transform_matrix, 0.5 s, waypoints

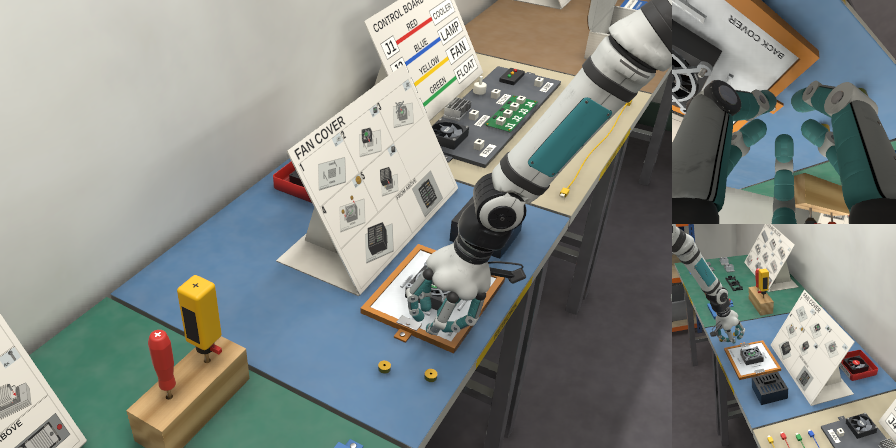R 434 412 65, 22 22 -95, -13 97 20, 32, tips 0 -25 147, 23 -8 147, 14 20 146, -14 19 146, -23 -8 146. Base. Camera -206 1064 922, 66 -46 -59, -58 -81 -1
matrix: -0.967 -0.130 0.217 0.434 -0.081 0.972 0.222 0.412 -0.240 0.197 -0.951 0.065; gripper: 0.032; thumb: 0.000 -0.025 0.147; index: 0.023 -0.008 0.147; middle: 0.014 0.020 0.146; ring: -0.014 0.019 0.146; little: -0.023 -0.008 0.146
base: 0.000 0.000 0.000

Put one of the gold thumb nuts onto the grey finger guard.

matrix: -0.735 -0.678 0.016 0.379 -0.678 0.735 0.016 0.463 -0.023 0.001 -1.000 0.053; thumb: 0.000 -0.024 0.146; middle: 0.015 0.020 0.146; ring: -0.015 0.019 0.146
